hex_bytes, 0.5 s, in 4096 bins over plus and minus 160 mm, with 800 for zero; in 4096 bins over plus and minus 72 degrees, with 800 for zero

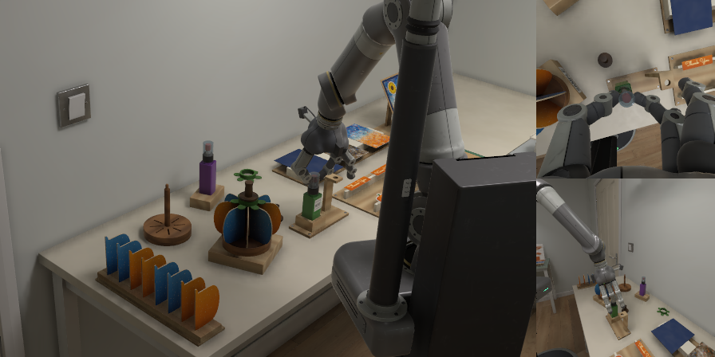R 162 897 1741, -10 95 28, 84 -7 54, 19, tips 0 -21 174, 30 95 176, 0 22 177, -30 95 176. Base. Camera 1050, 2 46 89, 100 -5 0

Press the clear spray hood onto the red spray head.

7FC7FF813800800800CDB80064B8A580083C7E5800A749358008367E5800800800
